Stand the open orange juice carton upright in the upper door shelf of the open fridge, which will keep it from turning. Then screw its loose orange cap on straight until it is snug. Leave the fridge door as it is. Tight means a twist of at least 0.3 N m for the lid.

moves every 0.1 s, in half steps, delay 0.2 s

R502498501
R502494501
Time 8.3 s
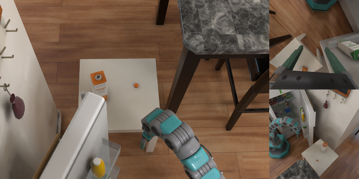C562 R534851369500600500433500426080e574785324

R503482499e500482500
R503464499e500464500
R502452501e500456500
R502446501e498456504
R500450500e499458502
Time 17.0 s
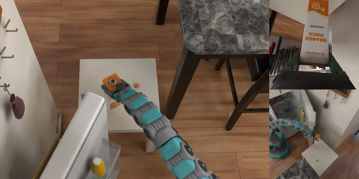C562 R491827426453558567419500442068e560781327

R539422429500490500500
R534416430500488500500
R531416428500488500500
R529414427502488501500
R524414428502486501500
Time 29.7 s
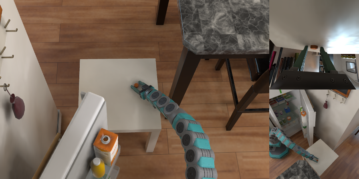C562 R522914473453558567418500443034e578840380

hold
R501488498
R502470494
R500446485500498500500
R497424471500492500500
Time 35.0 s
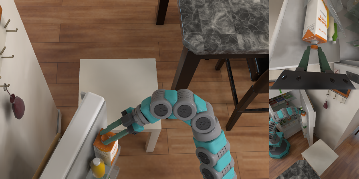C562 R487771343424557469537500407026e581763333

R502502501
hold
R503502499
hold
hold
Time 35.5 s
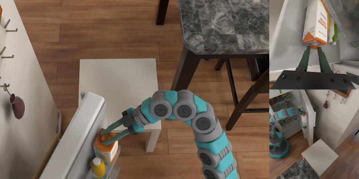C562 R487773343424557470537500407026e582762332

R502500501
hold
hold
R502500501
hold
R502500501500510500500
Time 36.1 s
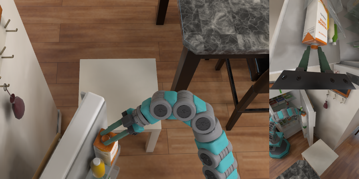C562 R487773343424558470537500407026e582762332

R502500501499520502500
R504500500500528500500
R504500500501536498500
R504500502501538498500e516476411
R504500502500538500500
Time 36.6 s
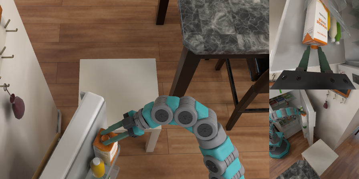C562 R487773344419557485518500402026e587758320

R503500503500540500500
R504500502501540498500
R504500502501538498500
R504500502500538500500
R504500502500538500500
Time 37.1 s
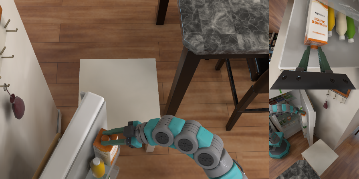C562 R487773344419557512485500401026e588755297

R503500503499538497500
R503500503501538498500
R504500502500538500500
R504500502500538500500
R503500503500538500500
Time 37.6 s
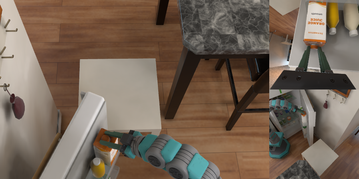C562 R488773345430557542448500414026e580757280

R503500503500538500500
R503500503500538500500
R503500503500538500500
R503500503499536502500
R503500503500534500500
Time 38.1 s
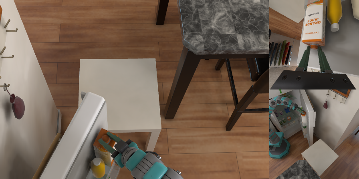C562 R488773346448557563423500436026e568763271

R501500503498530499500
R501500503497524501500
R503500503499518502500e478510552
R505500504500514500500e478512552
R504500502500512500500e469516548
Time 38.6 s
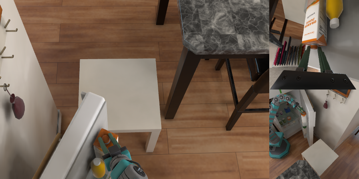C562 R489773346468557575408501461026e560766280

R503498503499514502500e463516530
R503498503499514502500e462514508
R503498503500514500500e463508489
R504500502500514500500e468504478
R504498500500512500500e473500476
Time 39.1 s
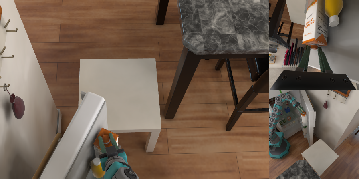C562 R489773346477557579404500472026e551770286

R504500500500512500500e475502476
R504502500
hold
hold
hold
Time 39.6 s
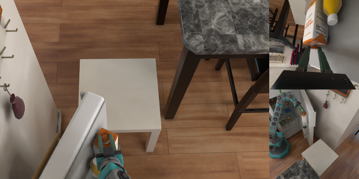C562 R489773346484557581402500481026e547770281

hold
R502502501498500499511
hold
hold
hold
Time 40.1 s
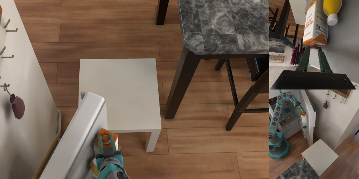C562 R489773346485557581402501481026e546770282

hold
hold
R504496502500498500500
R502496501500490500500
R502498501500480500500
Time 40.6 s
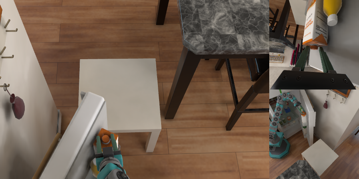C562 R489774346485557580402501481037e546770282

R503496499499470502500
R502498496499464502500
R502498496499462502500
R500498496499462502500
R500498496499462502500
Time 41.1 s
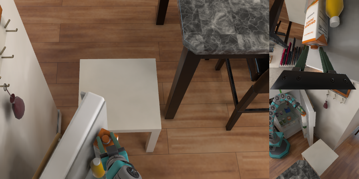C562 R489774347467558575409501459037e565760277

R502498496500462500500
R502498496500462500500
R499498497500462500500
R501498498500462500500
R501498498499462502500
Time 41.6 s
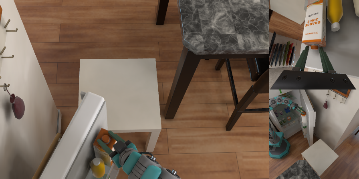C562 R488774346443558558429500430037e582755283

R502498496499464502500
R501498498500464500500
R501500498500464500500
R501500498500464500500
R501498498500464500500
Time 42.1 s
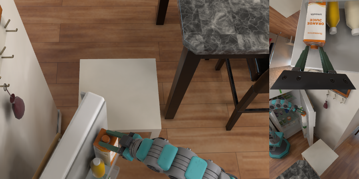C562 R488774345425557533460500408037e593754299

R501498498500462500500
R501498498500462500500
R501502498500464500500
R501498498499464502500
R503498497500464500500
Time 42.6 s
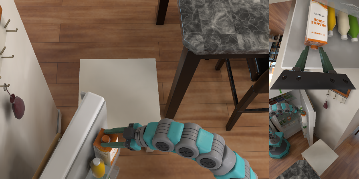C562 R487774344419558507491500400037e594758316

R503498499500464500500
R501500498500466500500
R501500498500470500500
R501496498499474502500
R502498496500476500500e435532525
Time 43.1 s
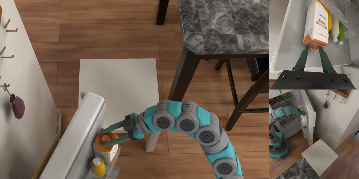C562 R487774344421557480524500403037e584765328

R502498494500482500500e452524525
R503496497500486500500e470516529
R503496497500488500500e487508531
R504498502500490500500e496504529
R504502502
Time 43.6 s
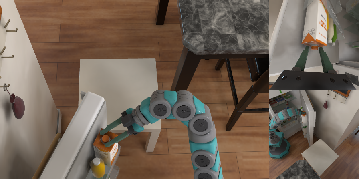C562 R487773343425557466541500409037e574769335

hold
hold
R503498499
R503498499500500500463
hold
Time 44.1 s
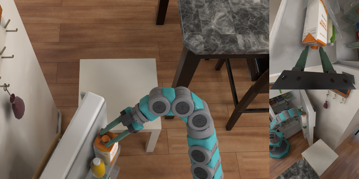C562 R487774343427558464544500410037e574770337

hold
hold
hold
hold
hold
hold
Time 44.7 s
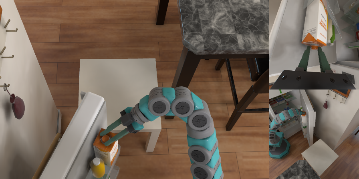C562 R487774343427558464544500410027e574770337

R502498501500504500500
R502498501500514500500
R502498501500524500500
R504498500500532500500
R504498502500538500500
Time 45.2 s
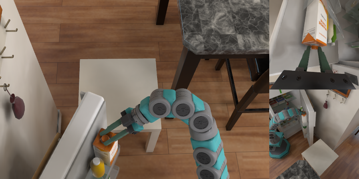C562 R487774343424557471536500407026e581765332

R504498502500538500500
R505498504500538500500
R503498503500538500500
R504498502500538500500
R506498502498538499500
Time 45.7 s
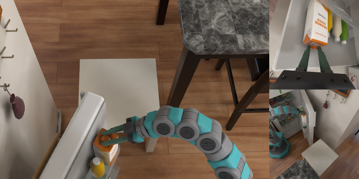C562 R487774344418557498502500400026e593757315

R503498503498538499500
R503498503500538500500
R504498502500536500500
R504498502498536499500
R503498503498538499500
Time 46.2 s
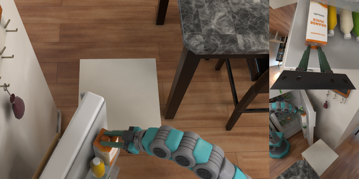C562 R487774344422557527467500405026e591754296

R503498503500538500500
R506498502500536500500
R506498502500536500500
R505498504499536502500
R503498503499536502500
